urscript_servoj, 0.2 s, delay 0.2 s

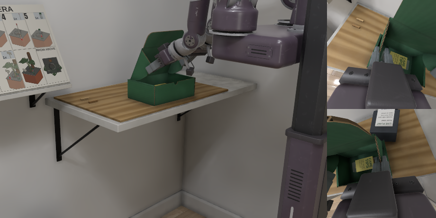R joints -22 14 68 91 27 -40 0, 468 -97 146, 71 -3 -70, -9 -99 -5, 6. L joints -28 3 95 69 41 -44 -5, 467 92 142, 81 10 -58, 17 -98 8, 16. Torso joints 854. Base. Camera -562 1142 434, 65 -70 -29, -73 -68 3
servoj([-0.3764, 0.2496, 1.1896, 1.5866, 0.4689, -0.6913, -0.0014]) # right
rq_move(238) # right
servoj([-0.4809, 0.0595, 1.6565, 1.2021, 0.7156, -0.7751, -0.0810]) # left
rq_move(212) # left
set_torso([0.854])
set_base([0.000, 0.000, 0.0000])

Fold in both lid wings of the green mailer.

servoj([-0.4609, 0.4339, 1.3871, 1.4104, 0.4702, -1.1394, 0.1313]) # right
rq_move(244) # right
servoj([-0.5019, 0.6313, 1.6797, 0.9215, 0.5208, -1.4820, 0.0675]) # left
rq_move(213) # left
set_base([0.000, 0.000, 0.0001])
